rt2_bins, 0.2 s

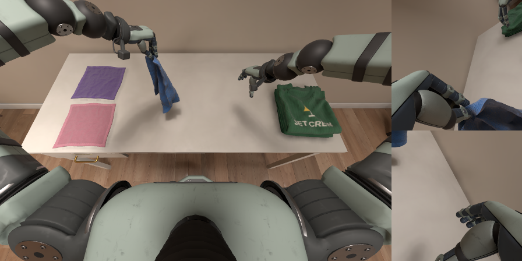R 517 -207 1088, 0 0 -100, 94 33 0, 81, tips 13 -9 103, 18 88 105, 3 88 105, -11 88 102. L 566 149 1198, 14 -15 -98, -69 69 -21, 0, tips 12 -28 105, 18 -41 105, 2 -41 106, -10 -38 102. Base. Head 0 66. Camera 114 3 1546, 41 0 -91, 0 -100 0

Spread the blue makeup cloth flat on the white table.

0 128 129 128 128 128 128 0 128 128 128 128 128 128 128 128 128 128 128 128 128 129 128 128 128 128 255 128 128 128 128 128 128 128 128 128 128 128 128 125 149 128 128 128
